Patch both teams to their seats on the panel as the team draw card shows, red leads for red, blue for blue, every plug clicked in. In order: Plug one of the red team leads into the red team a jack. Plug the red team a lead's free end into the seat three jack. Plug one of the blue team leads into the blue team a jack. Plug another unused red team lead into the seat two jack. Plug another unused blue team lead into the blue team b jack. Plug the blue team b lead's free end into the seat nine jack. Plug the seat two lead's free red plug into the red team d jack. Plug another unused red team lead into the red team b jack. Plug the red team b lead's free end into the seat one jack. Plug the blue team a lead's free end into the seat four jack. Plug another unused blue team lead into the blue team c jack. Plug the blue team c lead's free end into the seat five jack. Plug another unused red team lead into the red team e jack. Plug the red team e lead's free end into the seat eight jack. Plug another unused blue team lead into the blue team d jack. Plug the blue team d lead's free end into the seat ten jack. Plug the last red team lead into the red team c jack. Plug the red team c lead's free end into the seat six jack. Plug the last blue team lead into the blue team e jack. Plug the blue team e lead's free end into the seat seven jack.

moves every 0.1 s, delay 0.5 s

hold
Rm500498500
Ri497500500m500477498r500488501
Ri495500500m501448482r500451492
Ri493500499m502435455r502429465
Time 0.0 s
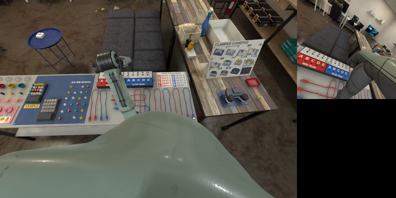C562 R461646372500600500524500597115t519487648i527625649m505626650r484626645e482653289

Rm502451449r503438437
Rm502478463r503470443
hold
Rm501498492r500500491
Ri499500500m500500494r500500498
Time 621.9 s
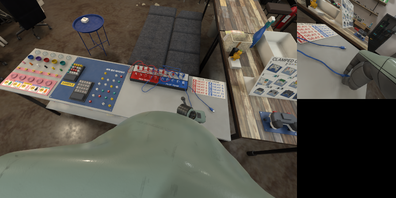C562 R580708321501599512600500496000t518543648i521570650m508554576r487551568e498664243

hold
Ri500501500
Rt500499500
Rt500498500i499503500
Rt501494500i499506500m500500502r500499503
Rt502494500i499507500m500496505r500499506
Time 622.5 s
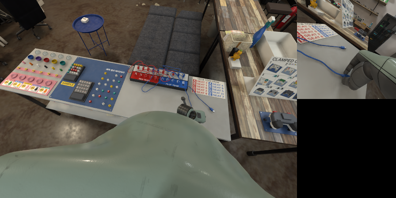C562 R580708321501599512600500496002t518541648i521572650m508554576r487551568e498664243

Rt501496500i499506500m500500507r500499506
Rt501499500m500500505r500499507
Rm499501508r500499506
Rr500499505
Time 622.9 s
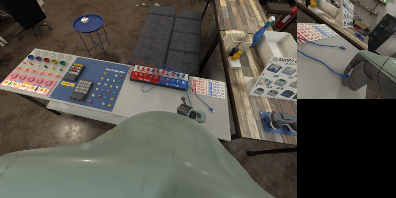C562 R580708321501599512600500496005t518540648i521573650m508554576r487551568e498664243

R500498500m500500506r500499503
R500495501i500499500
R500491501i500498500
R500487500i500497500
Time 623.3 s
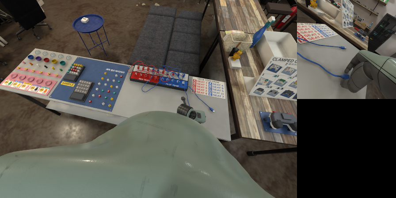C562 R580708321501599512600500496012t519535648i520579650m508553582r487550574e498664243

R500491500
R500497500
hold
hold
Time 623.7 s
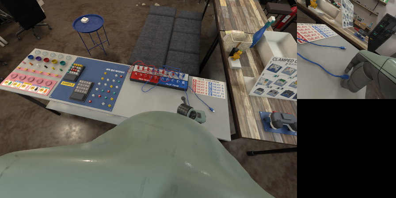C562 R580707321501599512600500496012t519535648i520580650m508552589r487548579e498664243

R500495498495500500500
R500490496490500500500
R501491497484500501500
R501494500480500501500
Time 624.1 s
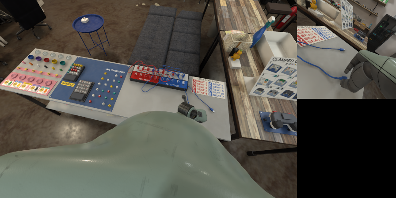C562 R580703321501599512600500496011t519535648i520577650m508553589r487548580e499664244

R500495501480500501500
R500495501482500501500
R500496500484500501500
R500496499487500501500
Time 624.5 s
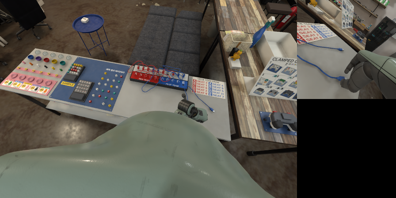C562 R580700320501600501600499496011t519535648i520577650m508553589r487548580e501664246

R500494498491500501500
R500493496495500500500
R500495497498500500500
hold
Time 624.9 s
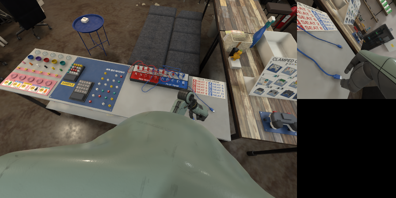C562 R580698319499596473600500496011t519535648i520577650m508553589r487548580e507663258

hold
hold
hold
hold
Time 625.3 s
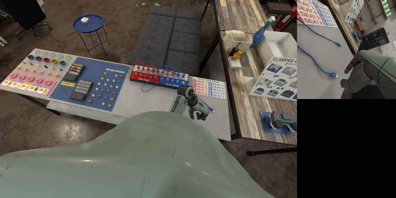C562 R580695317499592462600500496011t519535648i520577650m508553589r487548580e510662263

hold
R501500500
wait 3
R499506505495492498500
R499512509490484496500
R498513510489482496500
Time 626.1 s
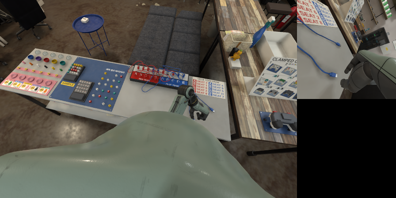C562 R580695317498592462600500496011t519535648i520577650m508553589r487548580e510662263

R497512509490482496500
R497512506491483496500
R498511504492485496500
R498512503494489497500
R498512502496493499500
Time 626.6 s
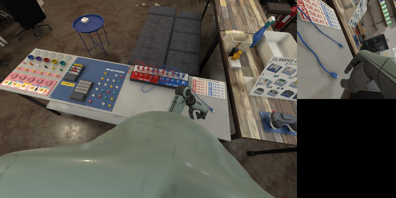C562 R580698319506589455600497508011t519535648i520577650m508553589r487548580e509662263

R499512501498496500500
R499510501
R500505501
hold
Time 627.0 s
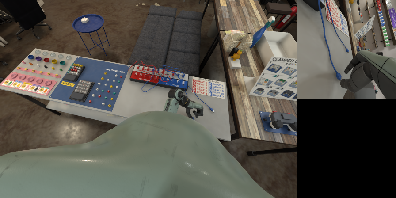C562 R580703321524580445594495533011t519535648i520577650m508553589r487548580e506663260

R500501500
hold
Ri500498500
Rt502504500i501495500
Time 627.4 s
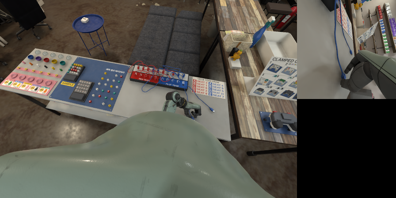C562 R580708322529578444591495540011t519535648i520577650m508553589r487548580e506663259

Ri501495500
Rt501504500i500494500
Rt501504500i500494500
Rt501504500i501494500
Rt501504500i501493499
Rt501502499
Rt501510497i502487496m500500498r500500498
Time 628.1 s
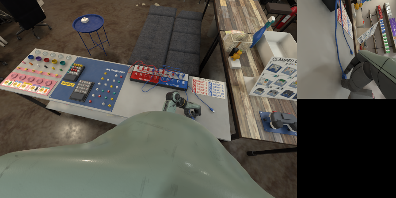C562 R580708322528578444591495540008t518537648i521574650m508553589r487548580e506663259

Rt502517494i503481492m500499496r500500496
Rt503520493i504478491
Rt503520493m500500496r500500496
Rm500500496r500500497
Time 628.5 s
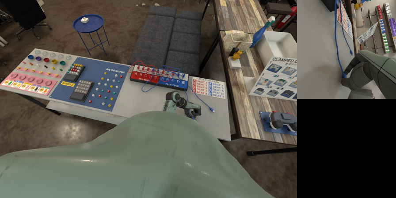C562 R580708322529578444591495540003t519540649i521570651m508553589r487548580e506663259

Rm500500496r500500497
Rm500500496r500501497
hold
Rm500500496r500501497
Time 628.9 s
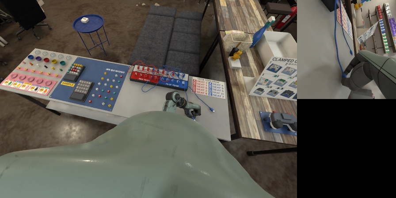C562 R580708322529578444591495540000t519541648i522568650m508552586r487548576e506663259

R500499499
R500492499m500501497r500501497
R499482501t503516495i503482493m500501498
R498472503503502499500t502510497i502488496m500501498r500501498
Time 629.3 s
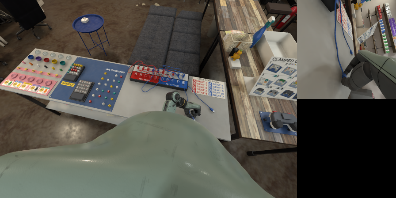C562 R580708322529578444591495540000t519541648i522568650m508552581r487549573e506663259

R497466508506503499500t502508498i502490497m500501498r500502499
R492465520509504500500t502510498i502489497m500501499
R487467533511505500500t502512497i502487496
R484472541513506500500t503515496i502485495
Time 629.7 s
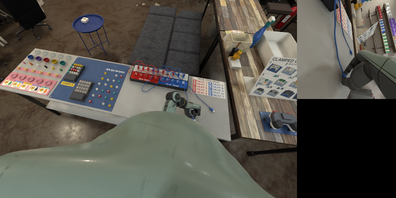C562 R580706322529578444591495540000t519541648i522568650m508552578r487550569e506663258

R481477545515507500500t503513496i502487495
R480480546516508499500t502511497i501489496
R481482546517508499500t502513496i502487495
R481485546518508500500t502515496i502485495
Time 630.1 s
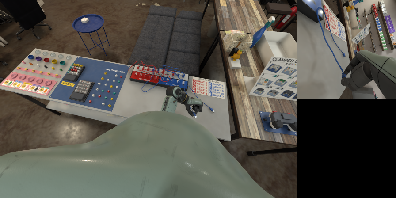C562 R578693327527583451593491536002t519540648i522568651m508554575r487552568e506663262

R480487547519508500500t503517495i503483494
R479488547519508500500t503519494i503481493
R479490547519508500500t504520493i504479492
R479493548518507499500
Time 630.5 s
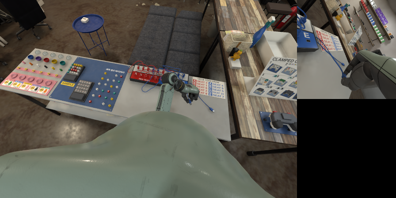C562 R568681350524592470596482521002t519540648i522568650m508554575r487552568e508659278

R480496548518507499500
R480498548518507500500t503520493
R479501547516507500500
R480503545514506500500
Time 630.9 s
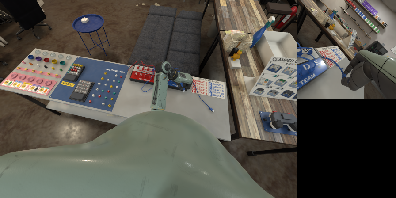C562 R559675372522597495597478502002t519541648i522568651m508554575r487552568e506654291

R482504541513505500500
R484505536511504500500
R487508529508503500500
R492512519505501500500
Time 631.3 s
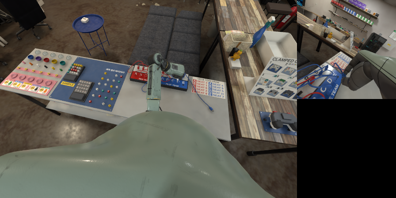C562 R552674392524596515597478487001t519541648i523568651m508554575r487552568e504649300

R497515509503500500500
R499510502
R500503500t504516495i501482493
Rt504514496i501484494
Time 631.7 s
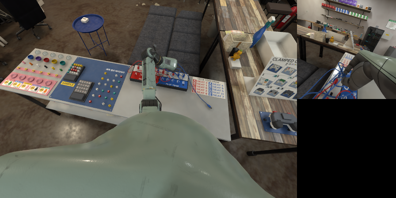C562 R544676411527591531595480475001t519541648i523568651m508554575r487552568e500641312

Rt504508498i500490497r500500499
hold
hold
hold
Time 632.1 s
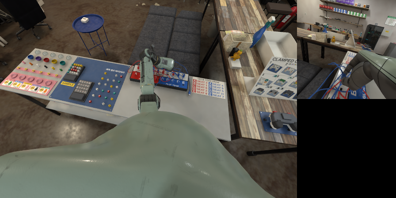C562 R541681417528589535594481472001t519541648i523568651m508554575r487552568e499637315

hold
hold
Rt500509497r500500501
hold
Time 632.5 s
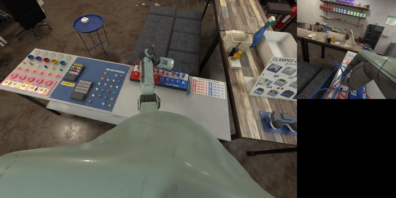C562 R541681417528589535594482473002t521540649i521569651m508554575r487552567e499638315

hold
hold
hold
hold
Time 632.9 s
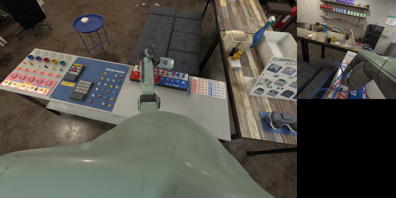C562 R541681417528589535594482473002t521540649i521569651m508554575r487552567e499638315

hold
hold
hold
hold
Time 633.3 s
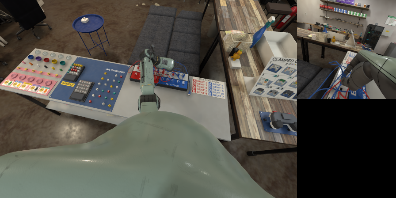C562 R541681417528589535594482473002t520540648i521569651m508554575r487552568e499638315

R500510500501501500500
R499521501501501499500
R499524501t500508498i502491497
R500521501t500509498i502490497
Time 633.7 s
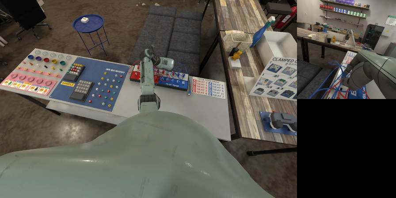C562 R541681417528589535594482473002t520540648i521569651m508554575r487552568e499638315

R500516501t500508498i502491497
R499512501
R499509500i501490497
R500506500
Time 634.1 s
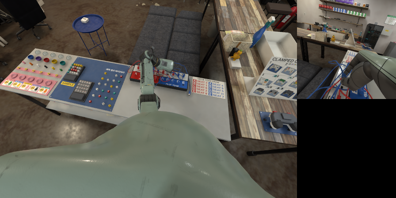C562 R541686417528589536594481472002t520540648i521569651m508554575r487552568e498637316

R499504502
R498502504t501510497i502489496
R498502504501500500500t501511497i502487495
R498503503502500500500t501513497i502485495
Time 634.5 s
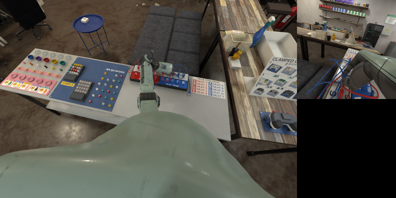C562 R541693418529589536594481472002t520540648i522568651m508554575r487552568e498636318

R499503500506502502500t502514496i503484494
R500503498510504504500t502516496i503482494
R501504496511505504500t503516495i503480493
R501505495512504503500
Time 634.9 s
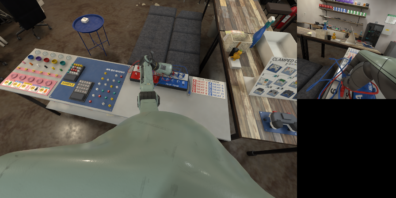C562 R541694419529589536594481472002t519540648i522568651m508554575r487552568e498634319

R503506494511496504500t503517495
R504507494509489504500
R503508494508495502500
R500509495507506501500
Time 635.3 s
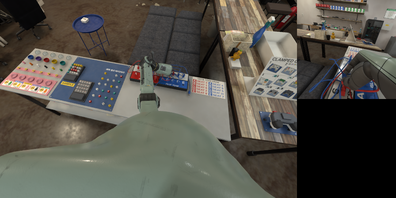C562 R540695419527586543594487467001t518541648i522569651m508554575r487552568e498637316

R500509497505505500500
R501509498502497500500
R502509498501494501500
hold
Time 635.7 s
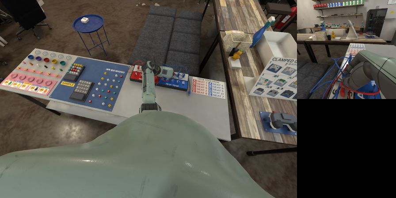C562 R541695418520579558596497471001t518541649i522568651m508554575r487552567e501646305

R501507499500500500500
hold
hold
hold
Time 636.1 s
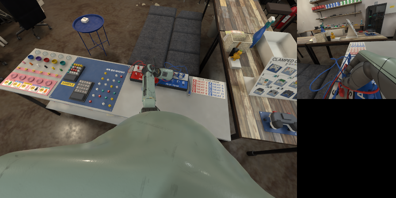C562 R541696416520575563595500469002t518540649i522567651m508554575r487552567e501648301

hold
hold
hold
hold
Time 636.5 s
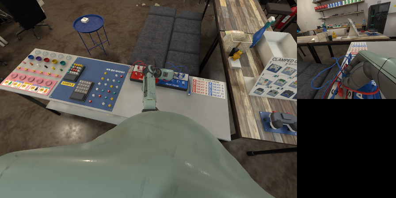C562 R541696416519575563596500471002t519540649i522567651m508554575r487552567e501649301

R501506499502503502500
R500506499504506504500t503521493i504478492
R500506499505508505500t503522492i504478491
R500507498505509504500
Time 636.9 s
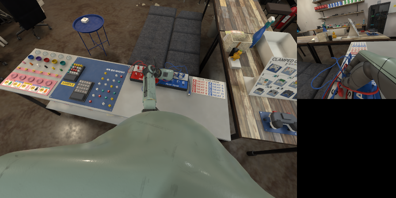C562 R541696417519575563596500471002t519540649i522567651m508554575r487552567e501649301

R500507499503508503500i503477491
R499507499501505503500
R499508498502500500500t504523493
R499509498504497497500
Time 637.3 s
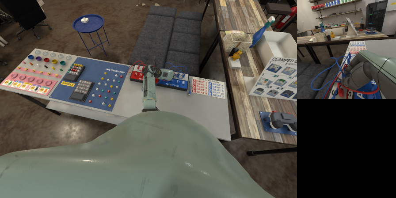C562 R541696416520574564594503467002t519540649i522567651m508554575r487552567e501649301

R499510499502500499500
R499510500499504502500
R499511500500503501500
R499511499502500499500
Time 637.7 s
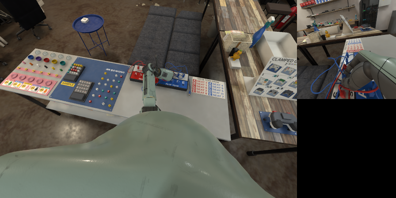C562 R542696416521573565591510459002t518539649i522566651m508554575r486552568e501647304

R499511498502499499500
hold
hold
hold
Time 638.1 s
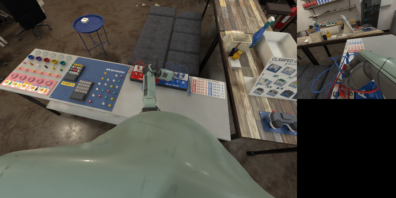C562 R542696417521573565591509461002t518539649i522566651m508554575r486552568e501647303

hold
hold
R499507499
R499504499
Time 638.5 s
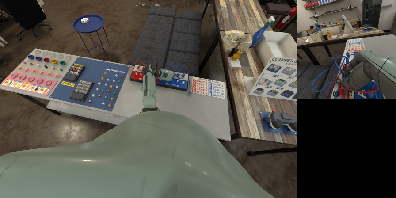C562 R542696417520572566592508463002t518539649i522566651m508554575r486552567e501648302

R499503499502503500500
R499502499502504500500
R499503499502502501500
R500504499502499501500
R500504499500496500500
R500504499499495499500
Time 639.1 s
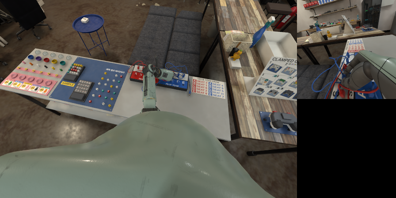C562 R542696416521572566592508462002t517539649i522566651m508554575r486552568e501648301

R500505499501496498500
R500505499502497498500
R500506498503500499500
R500506498503504501500
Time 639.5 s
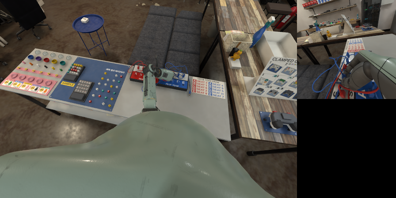C562 R542696416519572567592510463002t517539649i522566651m508554575r486552568e501648301

R500507500501506503500
R500507501499506503500
R500508500499502501500
R499508500500498499500
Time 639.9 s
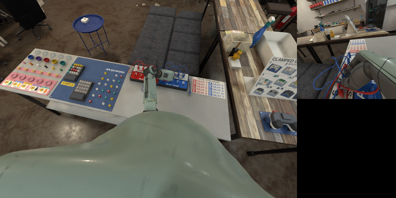C562 R542696416517572568595507468002t518539649i522566651m508554575r487552567e501650299

R499507499500497499500
hold
hold
R501506498503501501500
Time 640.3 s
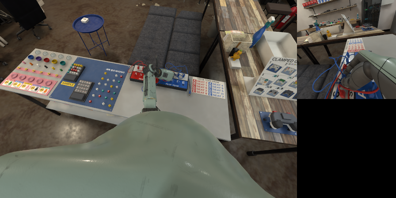C562 R542696416520573566592510462002t518539649i522566651m508554575r487552568e501648302

R501504497506500503500
R502505496507499504500
R502505496507499503500
R502506496507501502500
